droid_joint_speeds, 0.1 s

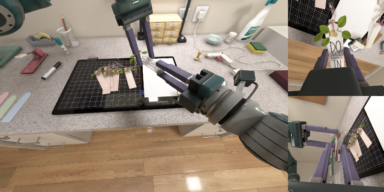R joints 37 13 -79 67 -18 22 -41, 338 147 200, 22 96 -18, 6 -19 -98, 22. L joints 26 33 -14 91 56 -103 95, 353 218 194, 3 -32 -95, 97 -20 10, 35. Torso joints 659. Camera 152 47 381, 41 36 -84, 66 -75 0

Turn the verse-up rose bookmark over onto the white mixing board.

[0.00, 0.00, 0.00, 0.00, 0.00, 0.00, 0.00, 0.72, 0.00, 0.00, 0.00, 0.00, 0.00, 0.00, 0.00, 0.56, 0.000]
